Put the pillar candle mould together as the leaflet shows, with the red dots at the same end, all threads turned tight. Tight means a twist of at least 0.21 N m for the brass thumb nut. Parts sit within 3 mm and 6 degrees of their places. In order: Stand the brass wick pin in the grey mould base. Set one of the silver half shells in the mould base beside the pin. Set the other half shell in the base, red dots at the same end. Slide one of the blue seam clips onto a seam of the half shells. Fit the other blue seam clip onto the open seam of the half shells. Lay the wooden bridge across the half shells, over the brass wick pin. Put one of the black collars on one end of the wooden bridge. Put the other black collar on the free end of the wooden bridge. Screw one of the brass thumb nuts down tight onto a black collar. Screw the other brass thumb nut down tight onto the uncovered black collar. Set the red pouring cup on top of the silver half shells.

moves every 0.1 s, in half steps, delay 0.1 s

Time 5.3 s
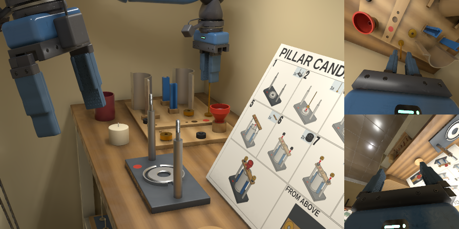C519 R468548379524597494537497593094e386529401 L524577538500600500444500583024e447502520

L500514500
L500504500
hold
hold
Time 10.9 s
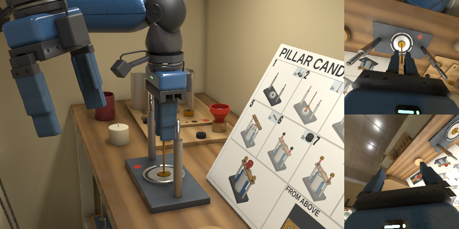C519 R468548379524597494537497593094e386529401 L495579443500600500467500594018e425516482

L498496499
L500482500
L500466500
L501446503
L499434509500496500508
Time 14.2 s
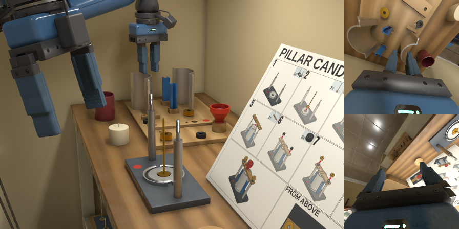C519 R468548379524597494537497593094e386529401 L482571546500600500416500446026e409525515

L500544500
L500530500500500500474
L500518500
hold
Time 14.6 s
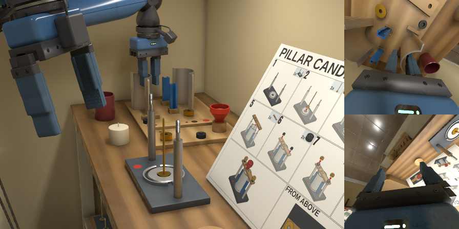C519 R468548379524597494537497593094e386529401 L482581546500600500416500446026e409525515

L500500500
hold
hold
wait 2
L500482500
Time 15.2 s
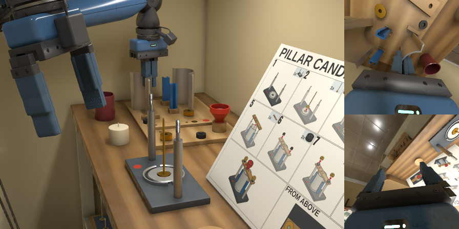C519 R468548379524597494537497593094e386529401 L482582546500600500416500446007e409525515

L501466498
L508458486500502500500
L517458471501506498500
L529460443499508497500
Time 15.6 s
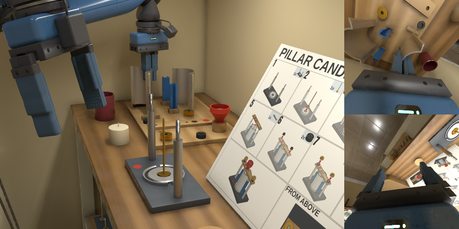C519 R468548379524597494537497593094e386529401 L483576545500600500415500447007e409525515

L534462413498510499500
L536464394498512499500
L534466386498512499500
L530468381497512501500
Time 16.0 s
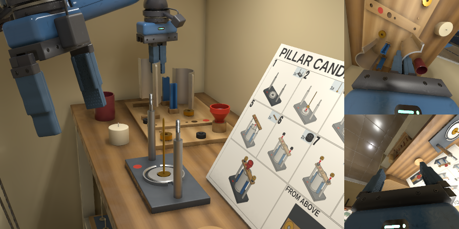C519 R468548379524597494537497593094e386529401 L490568528502600500412501453007e413525511

L528470380497510501500
L528474380497510501500
L528480380499510502500
L526488379500510500500
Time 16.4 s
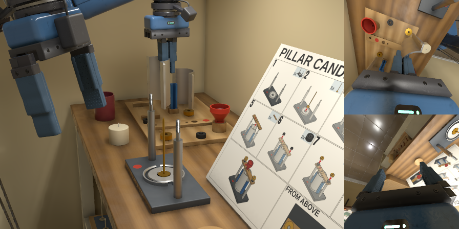C519 R468548379524597494537497593094e386529401 L496561502501600499408501461007e418523504

L526492379500510500500
L526498379500508500500
L526504379500508500500
L523522384498508499500
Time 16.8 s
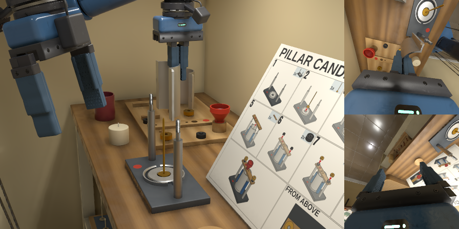C519 R468548379524597494537497593094e386529401 L502560478500600500406500467007e426518494

L518540393
L503556411498500499500
L490562434500496500500
L484554460
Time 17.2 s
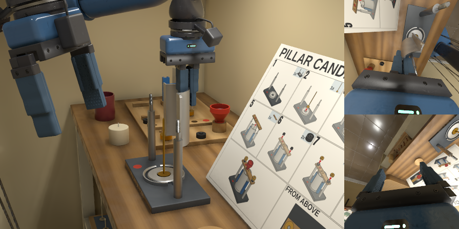C519 R468548379524597494537497593094e386529401 L506568451500600500404500471007e432513484

L488538481500496500500
L491520495
L497506501
hold
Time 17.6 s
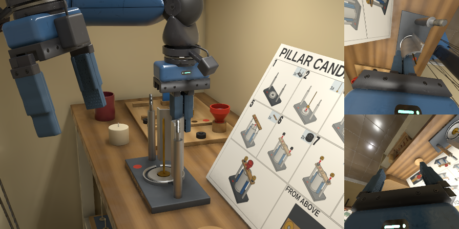C519 R468548379524597494537497593094e386529401 L503577445500600500405500468007e431513481

hold
L498504499500502500500
L498508496500504500500
L497512498500504500500
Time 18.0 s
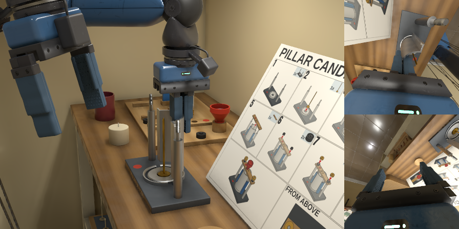C519 R468548379524597494537497593094e386529401 L503577446500600500405500468007e431513481

L498512499500504500500
L498512499
L498510499
L500506500
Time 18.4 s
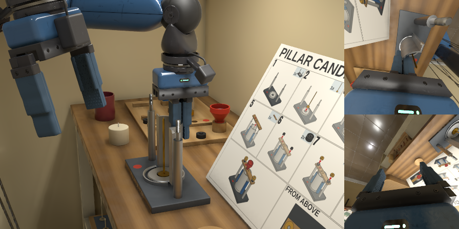C519 R468548379524597494537497593094e386529401 L502580445500600500404500471007e431512481

L500502500
hold
hold
L500502500500500500511
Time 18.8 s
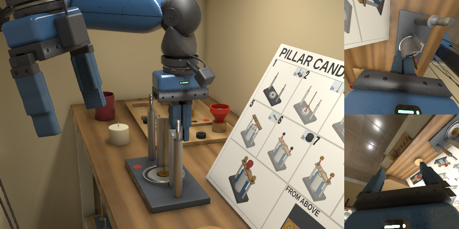C519 R468548379524597494537497593094e386529401 L502581445500600500404500471007e431512481

hold
hold
hold
L500490500
L500476500
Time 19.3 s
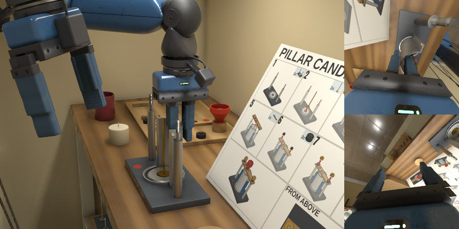C519 R468548379524597494537497593094e386529401 L502581445500600500404500471018e431512481

L499458502
L500442504
L505440519500498500508
L511454545500496500500
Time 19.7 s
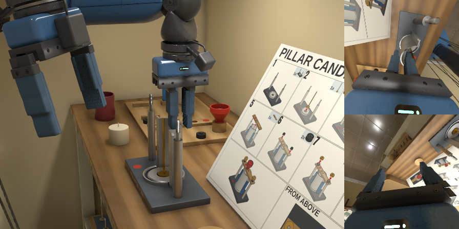C519 R468548379524597494537497593094e386529401 L502573445500600500404500471018e431513481

L512472574499494502500
L512484599499492502500
L512492615500490500500
L509498621502490501500
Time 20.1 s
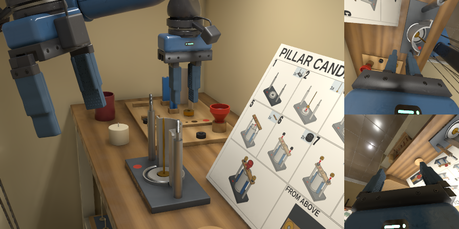C519 R468548379524597494537497593094e386529401 L505565460500600499406500467026e430515488

L508500622502492501500
L507502620500492500500
L509502621501492498500
L509502621503492499500
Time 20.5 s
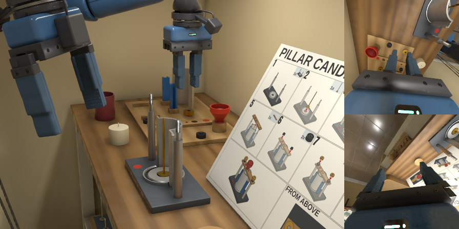C519 R468548379524597494537497593094e386529401 L507565487500600499408499460026e429518498

L509502621502492501500
L509502621500492500500
L509502621500490500500
L507502620502490501500
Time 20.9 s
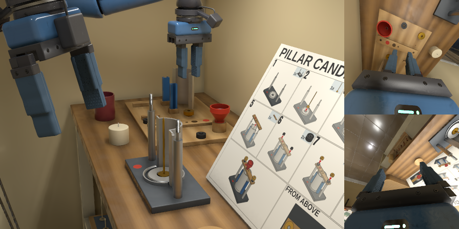C519 R468548379524597494537497593094e386529401 L509566514500600499411500455026e430517508

L507502620503492499500
L509502621501492498500
L507502615500492500500
L508504606502492501500
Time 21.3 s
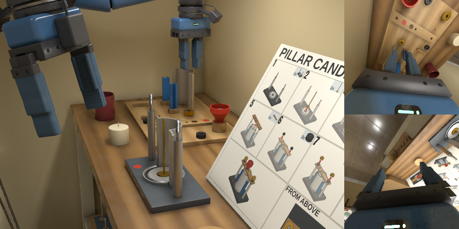C519 R468548379524597494537497593094e386529401 L511567540500600499414500449026e434513519

L506506585503494499500
L504506558501496498500
L501504531
hold
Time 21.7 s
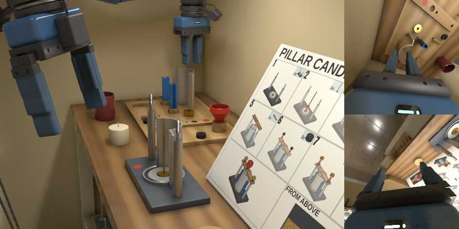C519 R468548379524597494537497593094e386529401 L512568559500600500416500445026e438507528

L500498500
hold
L500500500
L500506500
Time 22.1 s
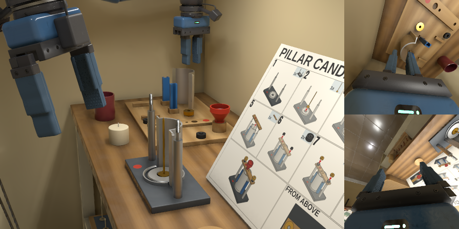C519 R468548379524597494537497593094e386529401 L512568560500600500417500445026e439507529

L500518500
L500534500
L500548500
L500550500
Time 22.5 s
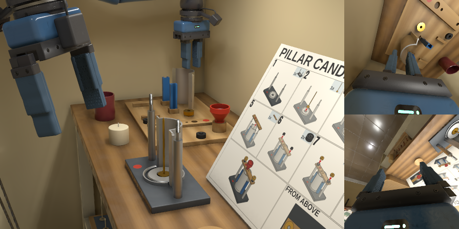C519 R468548379524597494537497593094e386529401 L512572560500600500417500445026e439507529

L498540499
L498524499500500500474
L500510500
hold
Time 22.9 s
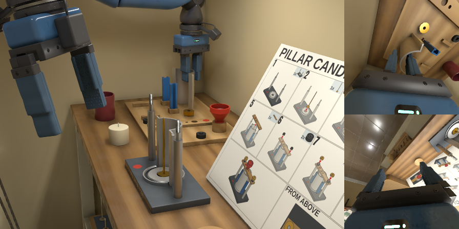C519 R468548379524597494537497593094e386529401 L512581560500600500417500445026e440505529

hold
hold
hold
hold
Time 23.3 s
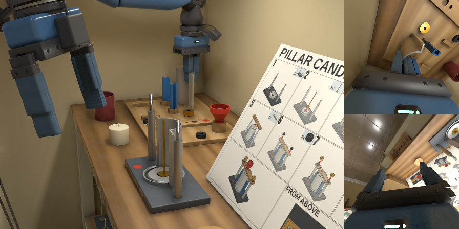C519 R468548379524597494537497593094e386529401 L512582560500600500417500445008e441505529

hold
hold
L500484500
L501466498500502500500
L502456489501512498500
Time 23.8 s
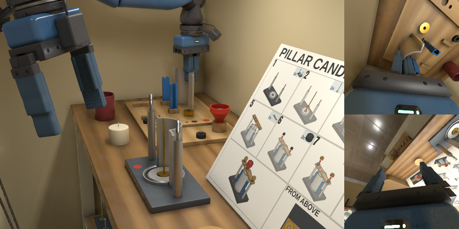C519 R468548379524597494537497593094e386529401 L512580560500600500417500445007e440506529

L503452474500526496500
L503454451498546492500
L501456431500564488500
L494458418501576487500
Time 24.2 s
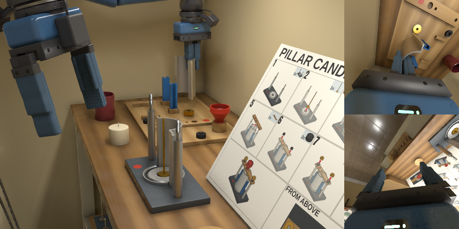C519 R468548379524597494537497593094e386529401 L513570555504600499407503463007e436510525

L490458411501580487500
L481460406503580488500
L471462402504580489500
L463464400504580489500
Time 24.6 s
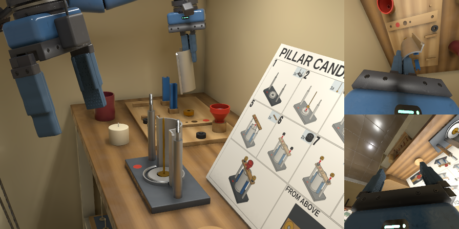C519 R468548379524597494537497593094e386529401 L511561535513599496403514521007e427518517

L456464396504580489500
L450464395505582487500
L448464394506582485500
L448464394508580486500
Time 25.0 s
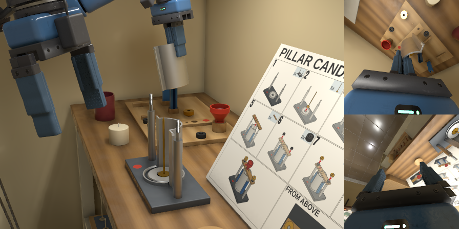C519 R468548379524597494537497593094e386529401 L501553513519598491435519573007e416524509

L448464394509578484500
L449466392508578482500
L449470392508580482500
L449476392512580484500
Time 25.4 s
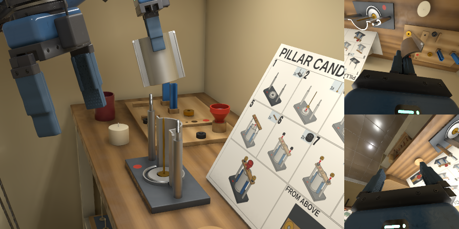C519 R468548379524597494537497593094e386529401 L490546490524596485490518598007e405527503

L452484391514578485500
L458500390516578488500
L464520391519578495500
L476542398521574503500
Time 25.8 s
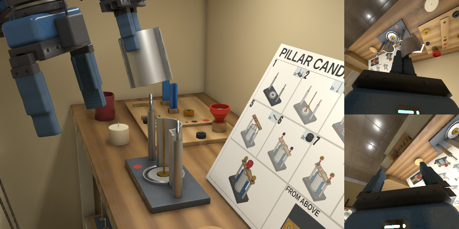C519 R468548379524597494537497593094e386529401 L479543466524595480549506587007e400528499

L489560408522568510500
L509580424522558513500
L524594440522548513500
L532596456519534511500
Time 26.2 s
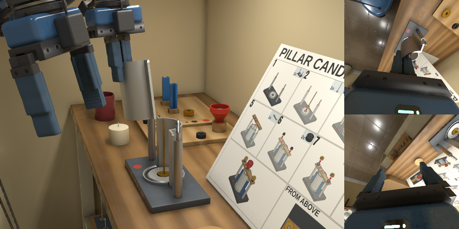C519 R468548379524597494537497593094e386529401 L476555446509599488586498551007e406526491

L533588471516524509500
L525566485510514506500
L517544494
L510522499502500501500
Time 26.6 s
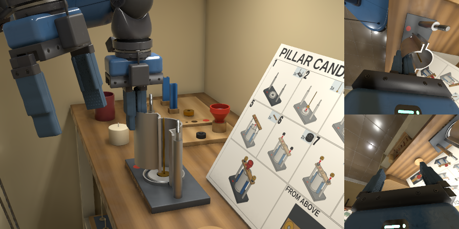C519 R468548379524597494537497593094e386529401 L482574439500600499595500532007e415521484

L504506500500500500500
hold
hold
L505500503
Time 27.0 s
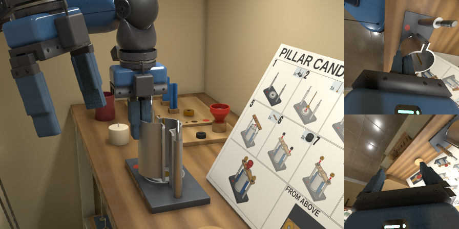C519 R468548379524597494537497593094e386529401 L483577439500600500595500532007e417521483

L510502506500502500500
L514504508
L514504508
L510508503
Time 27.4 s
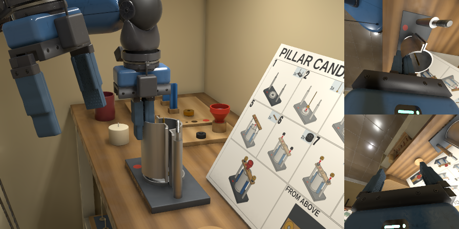C519 R468548379524597494537497593094e386529401 L485578440500600500595500531007e418520483

L506510501
L502512501
L500512500
hold
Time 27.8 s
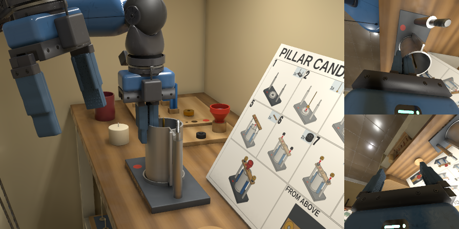C519 R468548379524597494537497593094e386529401 L487580441500600500595500531007e419520483

hold
hold
L499502502500502500511
hold
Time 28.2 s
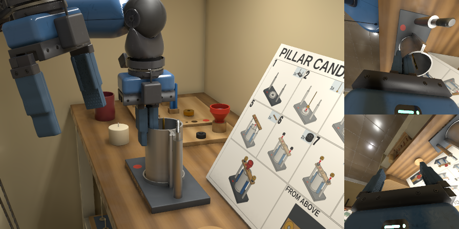C519 R468548379524597494537497593094e386529401 L487581440500600500595500531007e419520483

L500502500500500500500
hold
L500500500
hold
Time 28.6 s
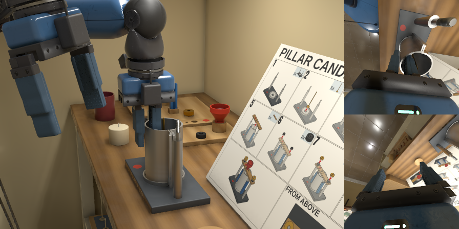C519 R468548379524597494537497593094e386529401 L487581440500600500595500531018e419520483

L500490500
L500476500
L500458500
L499440502
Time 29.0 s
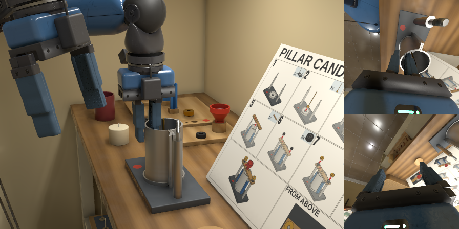C519 R468548379524597494537497593094e386529401 L487578440500600500595500531018e419520483

L498432511500500500520
L499436522499502497500
L502448545498502496500
L505458575498502496500
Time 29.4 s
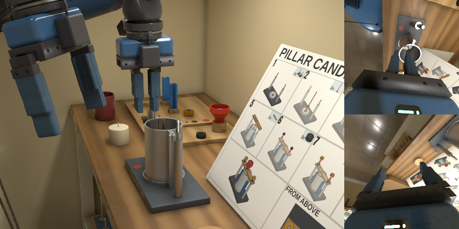C519 R468548379524597494537497593094e386529401 L487564444502600499595499530018e418520484

L507470599498502496500
L510484610498502496500
L513498614499502497500
L513508616
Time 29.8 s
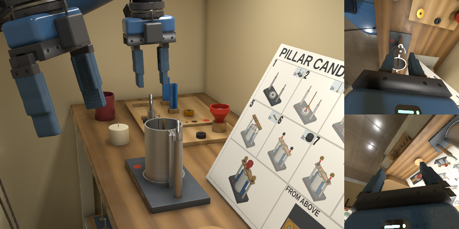C519 R468548379524597494537497593094e386529401 L488558462504600497596497529038e415523492

L513514616502502501500
L514518615
L514522615503500502500
L514524615503500502500
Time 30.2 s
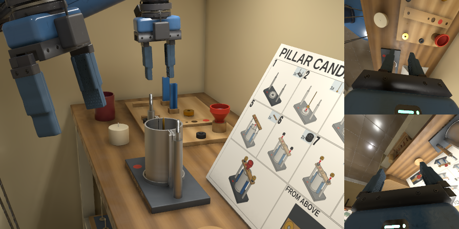C519 R468548379524597494537497593094e386529401 L492562491504600497596497527038e413525500

L514522615503500502500
L514522615503500502500
L516524616503500502500
L514524615
